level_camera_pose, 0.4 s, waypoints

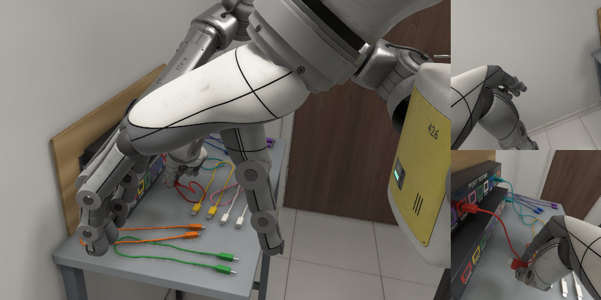R -100 479 776, -32 93 18, 43 -3 90, 3, tips 16 37 134, 17 63 135, 7 49 68, -11 47 60. L -19 189 241, 0 100 0, 100 0 -9, 104, tips 9 10 133, 25 -112 135, 6 -113 135, -11 -113 131. Base. Camera 585, 2 46 89, 100 -4 0
R475620444468593518543497590003t500500500i500500500m500500500r500500500 L495547310500600500600500491104t500500500i500500500m500500500r500500500 B500500500

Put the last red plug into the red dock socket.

R463631446465593513527497596000t504526489i505474488 L495547311
